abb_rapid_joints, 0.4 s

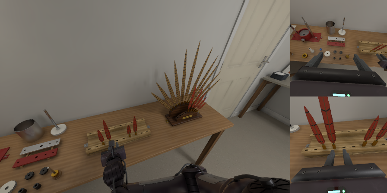R joints 26 11 -81 97 75 -56 -173, 510 26 63, 87 0 -50, 0 -100 1, 26. L joints 118 117 -79 138 -81 2 112, 387 420 326, 71 0 -71, 0 -100 0, 100. Torso joints 698. Base. Head -20 35. Camera 135 -27 646, 77 -28 -58, -34 -94 0
T_ROB_R: MoveAbsJ [25.7,10.8,-80.7,96.7,74.7,-56.5,-172.8], vmax, fine, tool0;
T_ROB_R: g_MoveTo 26.1;
T_ROB_L: MoveAbsJ [117.5,117.0,-78.7,138.3,-81.1,1.8,112.4], vmax, fine, tool0;
T_ROB_L: g_MoveTo 100.3;
Set_torso [697.7];
Set_base [0.0,0.0,0.0];
Set_head [-20.0,35.4];

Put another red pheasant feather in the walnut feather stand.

T_ROB_R: MoveAbsJ [30.8,8.8,-81.1,88.6,63.6,-58.8,-159.7], vmax, fine, tool0;
T_ROB_L: MoveAbsJ [117.6,117.1,-78.7,138.4,-81.0,1.8,112.5], vmax, fine, tool0;
Set_base [0.0,-0.1,0.0];
